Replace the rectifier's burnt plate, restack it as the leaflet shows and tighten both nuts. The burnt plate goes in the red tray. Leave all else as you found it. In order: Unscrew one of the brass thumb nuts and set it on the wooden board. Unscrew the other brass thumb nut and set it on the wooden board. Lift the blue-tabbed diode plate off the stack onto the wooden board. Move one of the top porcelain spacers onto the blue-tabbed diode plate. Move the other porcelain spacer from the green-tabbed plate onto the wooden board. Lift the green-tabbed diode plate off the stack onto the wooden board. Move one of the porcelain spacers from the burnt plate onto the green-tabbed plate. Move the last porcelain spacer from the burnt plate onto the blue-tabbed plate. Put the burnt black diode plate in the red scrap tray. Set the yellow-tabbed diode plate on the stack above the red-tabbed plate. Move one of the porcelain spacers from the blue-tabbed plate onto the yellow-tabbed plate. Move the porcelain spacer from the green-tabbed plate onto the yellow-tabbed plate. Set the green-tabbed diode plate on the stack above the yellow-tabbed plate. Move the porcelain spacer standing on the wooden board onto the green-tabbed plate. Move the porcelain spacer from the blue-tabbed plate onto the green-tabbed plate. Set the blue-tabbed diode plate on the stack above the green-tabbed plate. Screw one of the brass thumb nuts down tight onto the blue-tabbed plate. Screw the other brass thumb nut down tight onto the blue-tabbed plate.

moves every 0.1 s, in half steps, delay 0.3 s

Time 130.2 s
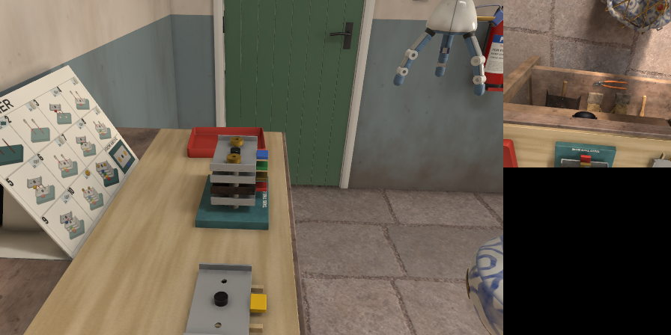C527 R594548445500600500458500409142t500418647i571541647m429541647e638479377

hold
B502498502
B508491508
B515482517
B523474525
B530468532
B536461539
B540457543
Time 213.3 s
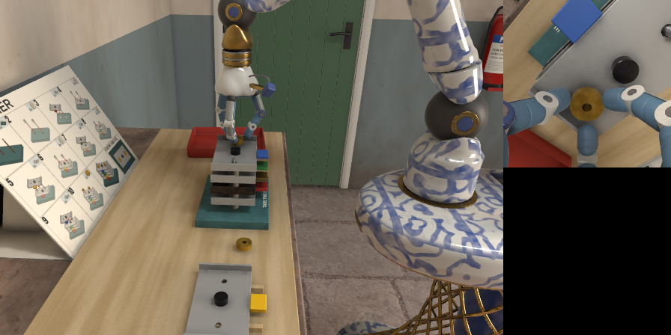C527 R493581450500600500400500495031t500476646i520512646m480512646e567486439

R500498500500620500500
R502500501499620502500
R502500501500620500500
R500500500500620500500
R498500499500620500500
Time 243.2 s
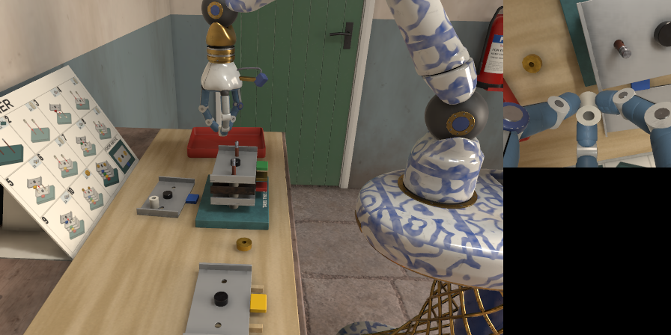C527 R481584465501600500427500431014t500485646i515508646m488507647e555494449

R463584547t500508496
R471588536m512494494
R483578522
R490562510
R498540503
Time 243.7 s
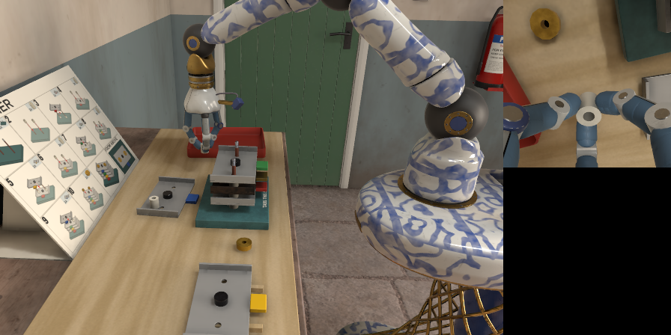C527 R470604478501600500427501431014t500486646i514508646m488507647e541509457

R500522500t500507497i490495495m510496495
Rt500505498i492496496m508497496
hold
hold
R500502500t500504498i494497497m507497497
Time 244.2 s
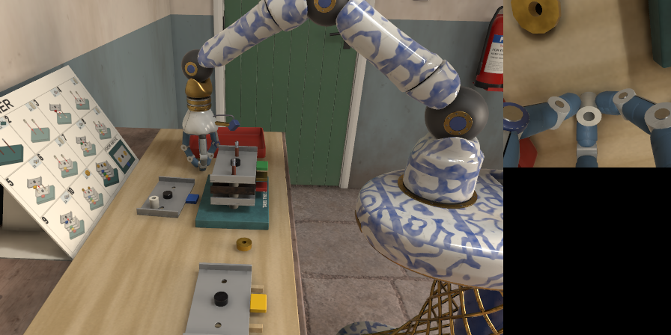C527 R469614480501600500427500431014t500486646i514508646m488507647e537513459

Rt500501499i498499499m502499499
Rt500499500i501500500m499500500
Rt500499500i501501500m499501500
Rt500498500i501501500m498501500
R500498500t500497500i502501500m498501500
R500484500t500494500i505503500m494504500
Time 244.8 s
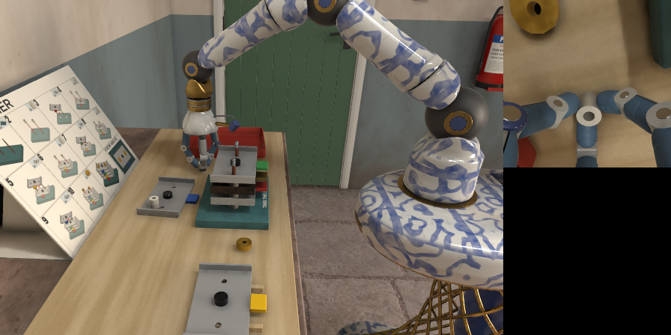C527 R469614480500600500427500431017t500484646i516509647m486507647e537513459

R501462498t500490500i509505500m490506500
R503436495500496500500t500491500i507504500
R506418487500492500500
R515410474500490500500i501501500
R525410459500488500500
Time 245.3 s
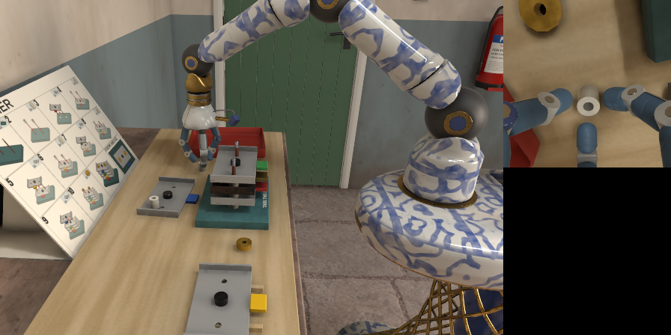C527 R469607479500600500428500430036t500474646i523513647m478513647e540510458

R533418445500488500500
R537430435498488499500
R542442427498488499500
R547452421499488497500
R549466417499488497500
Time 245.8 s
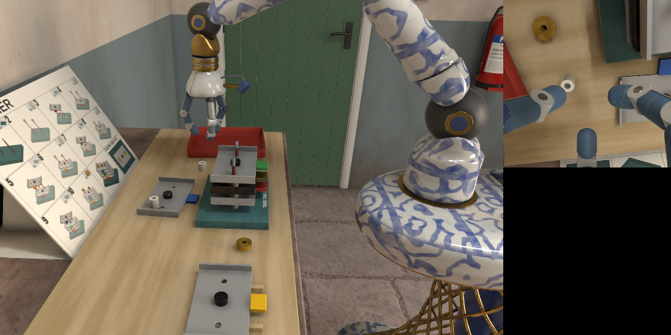C527 R476585468499600500436500423040t500472646i524514647m476514647e552497451

R548478414498488499500
R548496419498490499500
R543512430498492499500
R525520456500494500500
R512522479499496497500
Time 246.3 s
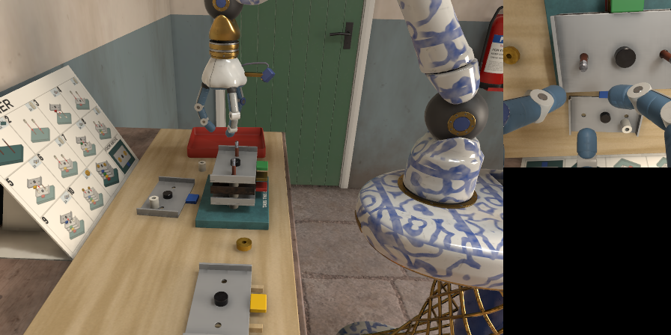C527 R489577445500600500445500417040t500472646i524514647m476514647e566487442

R506514492499498497500
hold
R500500500
hold
hold
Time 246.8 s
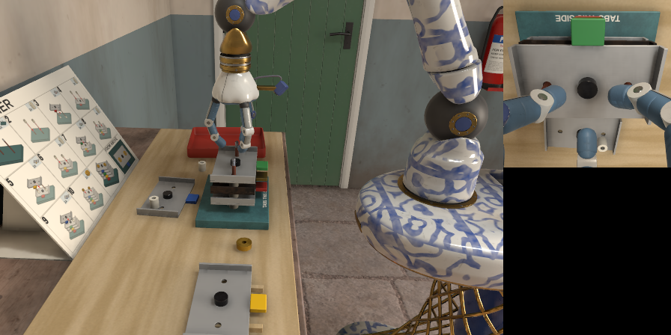C527 R493581439501600500447500415040t500472646i524514647m476514647e567486440

hold
R500520500t500504500i496498500m505497500
R500540500
R500548500t500504500i496498500m505497499
R502544501t500504500i496497500m505497499
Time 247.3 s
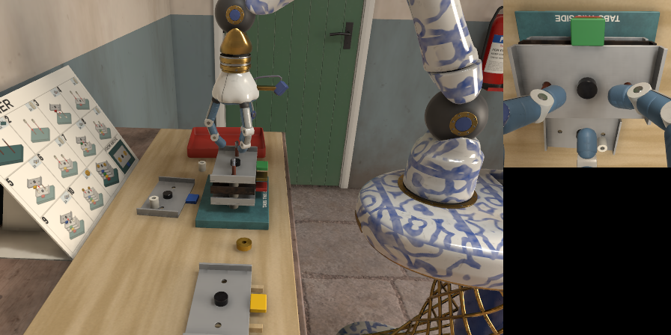C527 R493581439501600500447500415040t500472646i524514647m476514647e567486440

R500528500t500504500i496497500m505497500
R500510500t500504500i496497500
Rt500504500i496498500m504498500
Rt500504500i496498500m504498500
Rt500504500i496498500m500501500
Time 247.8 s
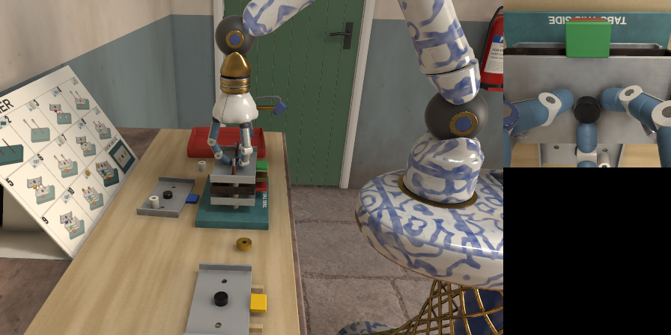C527 R493591439501600500447500415025t500479646i518510646m483509646e563488441

Rt500502499i497499499m503499499
Rt500507497i491495495m510495495
Rt500511494i485491491m517491491
Rt500513493i483490490m518490489
Rm517490490
Rt500512494
R502498501
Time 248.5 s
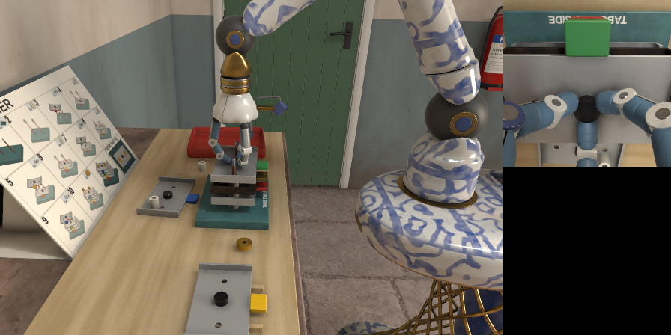C527 R493591439500600500447500415017t500483646i514508646m486508646e563488441

R502488501
R500478500
R501470498
R501472498
R500482500
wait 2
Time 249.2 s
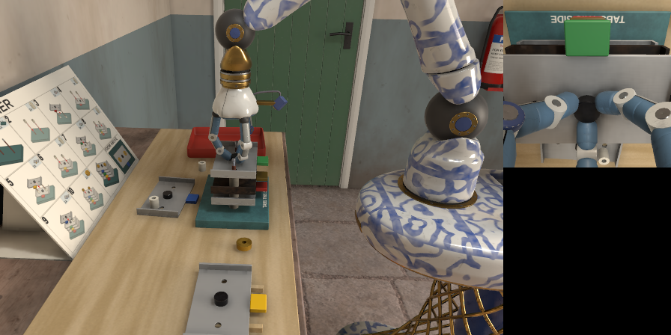C527 R493587439501600500447500415017t500483646i514508646m486508646e565487441

hold
R502478501
R499458497
R485452483
R465456462
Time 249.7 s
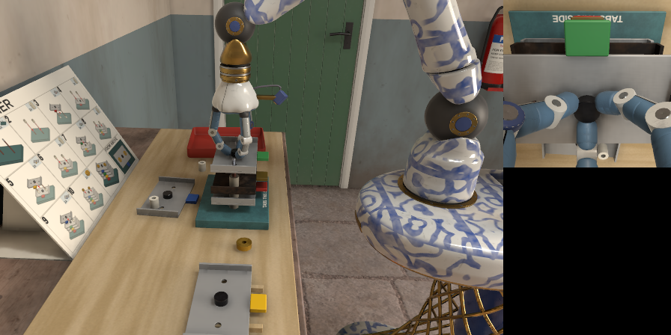C527 R493584439501600500447500415017t500483646i514508646m486508646e566487441

R444474440
R430492426
R426514421
R430530421
R432544422
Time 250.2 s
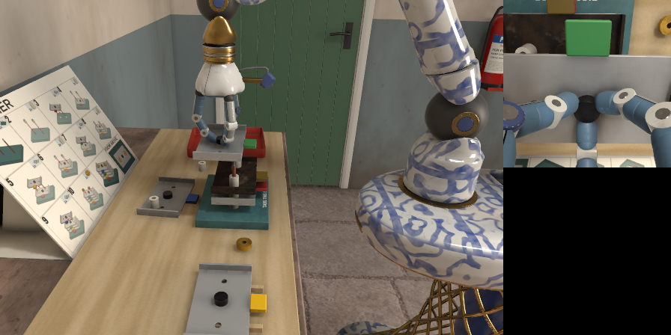C527 R482575427501600500447501415016t500483646i514508646m486507646e559490437

R435558429
R441572438
R449584446
R462594460
R474598470
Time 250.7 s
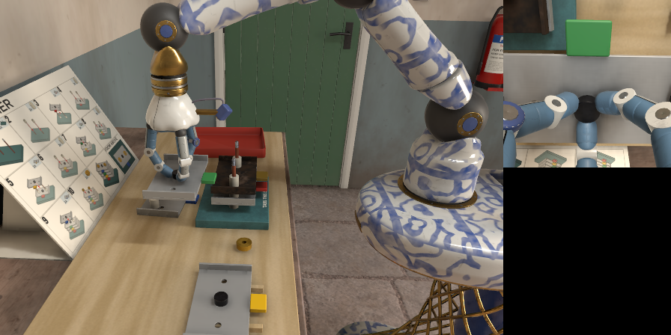C527 R464589408502600500447501415016t500483646i514508646m486507646e539506429

R485586483
R493566496
R499542502
R502524501499500502500
R500508500
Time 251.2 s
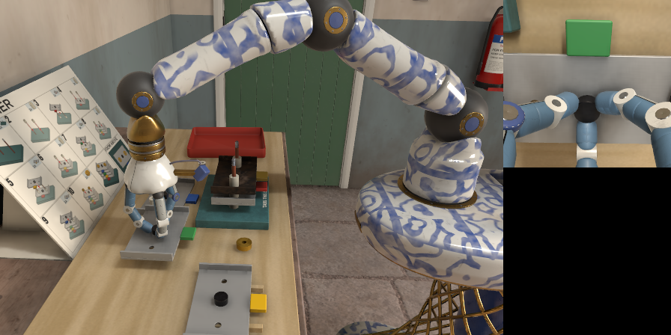C527 R458610400501600500447501415016t500483646i514508646m486507646e530519424

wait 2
R500502500t500506498i491495496m509495496
Rt500499500i499500500m501500500
Ri501500500m499500500
R502502501t500499500i501501500m499501500
R502492501t500498500i502501500m498501500
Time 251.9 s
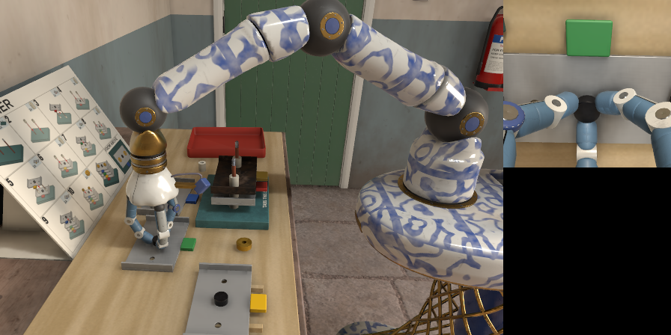C527 R457615400500600500447500415017t500483646i515508646m486508646e529521424

R502476504500498500500t500497500i502501500m498501500
R510452510500496500500t500491500i508505500m492505500
R524434519500492500500t500490500i510506500m490506500
R539426529500488500500
R547426537500488500500t500496500
R556428543501488498500
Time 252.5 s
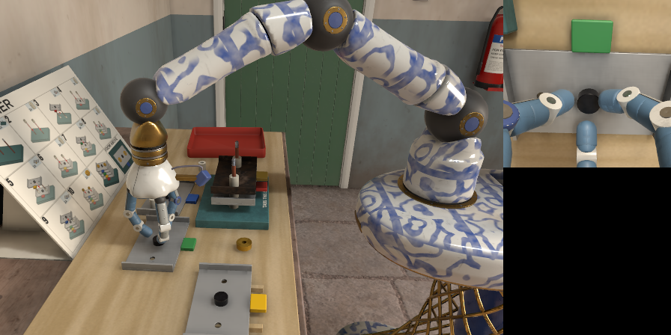C527 R459608402500600500449500414031t500475646i520511646m480511646e533515426

R559432545501488498500m499501500
R561438546499488497500
R563442550499488497500
R565446554501488498500
R566454552501488498500
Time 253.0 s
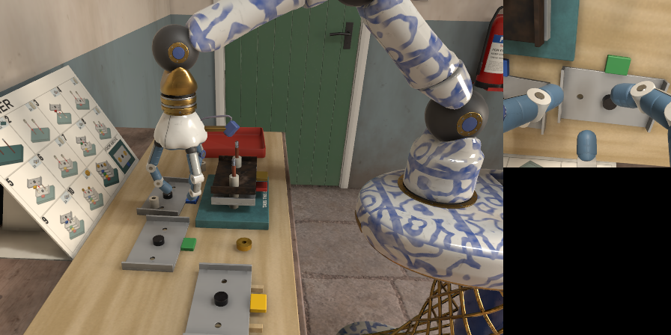C527 R473589413499600500459500409045t500470646i527515646m474515646e549497434

R561474546501490498500
R547496537501492498500
R529510525499494497500
R514518512499496497500
hold
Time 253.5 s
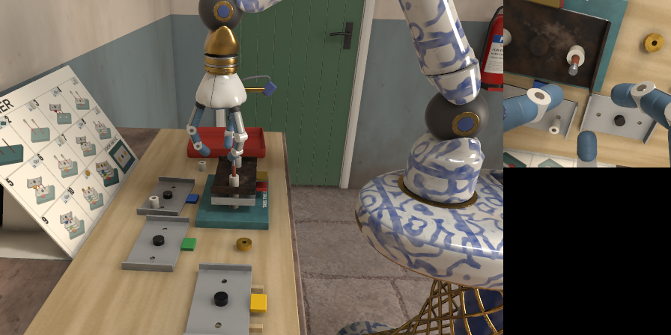C527 R489578426499600500469500405045t500470646i527515646m474515646e566486438

R502504501
hold
hold
hold
R500514500t500504500i496498500m504498500
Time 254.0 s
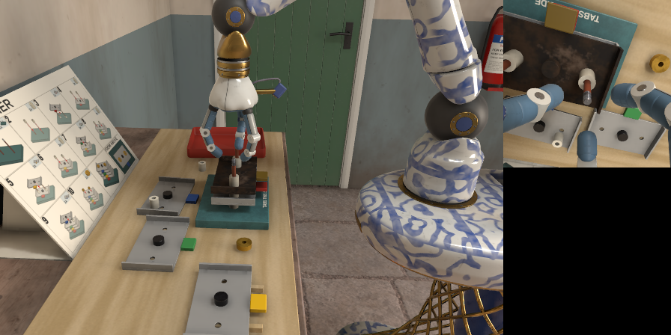C527 R492581428501600500471500404045t500470646i527515646m474515646e567486439

R500532500
R500550500t500504500
R500562500t500504500i496498500m504498500
R500556500t500504500i496498500m504498500
R500538500t500504500i496498500m504498500
R501518498t500504500i496498500m504498500
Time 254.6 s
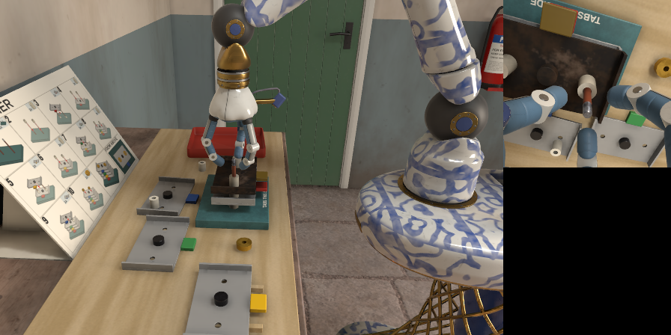C527 R492589428501600500471500404037t500474646i523513646m477513646e562488439

Rt500504500i496498500m504498500
Rt500504500i496498500m504498500
Rt500504500i496498500m504497500
Rt500504500i496498500m504497500
Rt500504500i496497500m504497500
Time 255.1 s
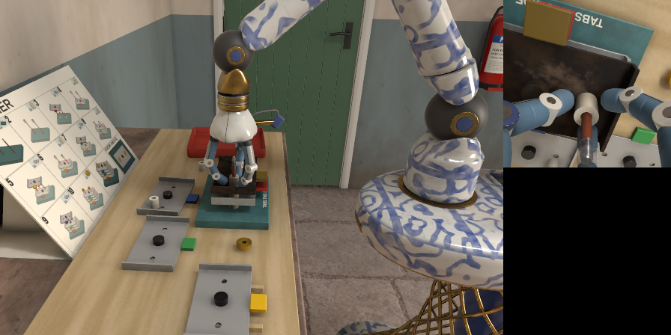C527 R492596428501600500471500404024t500480646i517510646m483510646e560490439

Rt500502500i496497500m502499500
R500498500t500502499i497498498m504498498
R500490500t500505497i493496495m508495495
R500476500t500507496i491495494m510494494
R502458501t500505497i493496496m507496496
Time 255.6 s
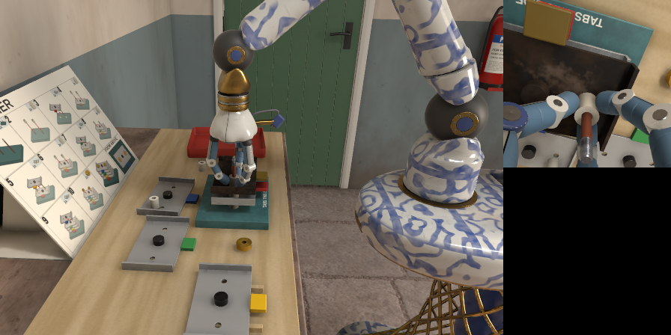C527 R492596428501600500471500404016t500484647i514508647m486508647e560490439

R499444502t500505498
R500436500
R498442499t500506498
R482462490500506500500t500507497i492496496m508495496
R461488479500516500500
